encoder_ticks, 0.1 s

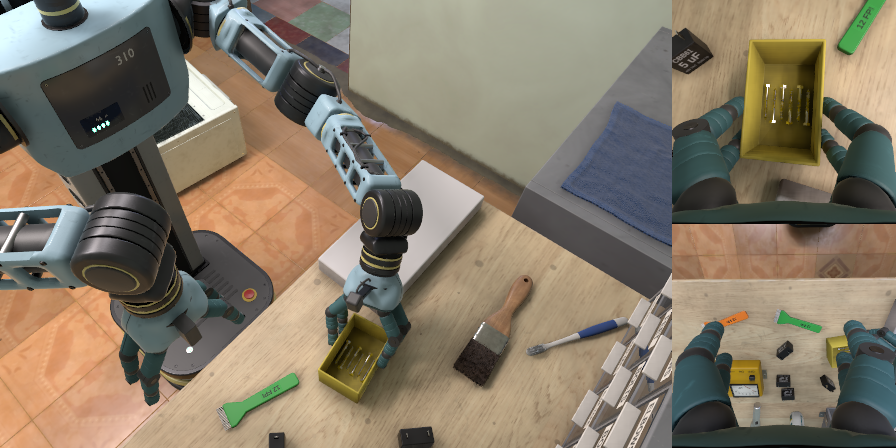R joints 116 33 -102 72 -71 99 128, 547 -201 199, 0 0 -100, 0 100 0, 112, tips 19 -66 131, 19 66 131, -19 66 131, -19 -66 131. L joints 74 4 -56 40 74 -71 38, 668 -2 33, 22 -50 -84, -97 -23 -12, 67, tips 19 40 131, 19 -42 131, -19 -42 131, -19 41 131. Torso joints 674. Camera 836 -258 771, -38 44 -81, 75 66 0
3365,2428,892,2869,1245,3178,3506,112,19,-66,131,19,66,131,-19,66,131,-19,-66,131,2886,2095,1416,2503,2894,1241,2479,67,19,40,131,19,-42,131,-19,-42,131,-19,41,131,674

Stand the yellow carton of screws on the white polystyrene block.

3365,2429,892,2870,1245,3178,3506,112,19,-66,131,19,66,131,-19,66,131,-19,-66,131,2890,2097,1416,2507,2895,1236,2483,51,19,33,130,19,-31,131,-19,-31,131,-19,31,131,674
